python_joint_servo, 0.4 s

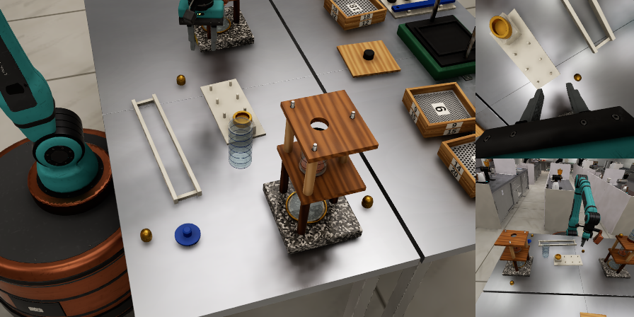R joints 20 -14 121 -3 73 -71, 468 -162 163, -3 -4 -100, -78 62 0, 44. Base. Camera -143 -1150 1008, 39 54 -75, 81 -59 0
arm.servo_j([0.356, -0.241, 2.115, -0.047, 1.279, -1.240])
arm.gripper.move(0.044)
base.move(0.000, 0.000, 0.000)

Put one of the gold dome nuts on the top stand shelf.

arm.servo_j([0.298, -0.275, 2.232, -0.014, 1.183, -1.554])
